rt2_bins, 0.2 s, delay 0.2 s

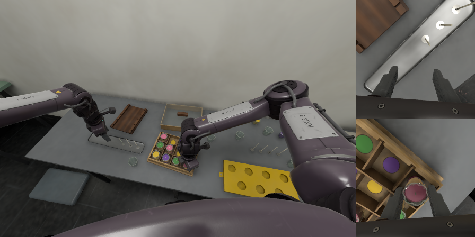R 344 -90 904, 0 0 -100, -95 -31 0, 40. L 544 312 969, 0 0 -100, -95 -31 0, 58. Base. Head -9 52. Camera 132 -10 1566, 61 -10 -79, -15 -99 0

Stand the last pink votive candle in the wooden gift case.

0 128 128 128 128 128 128 120 128 128 128 128 128 128 121 128 128 128 128 128
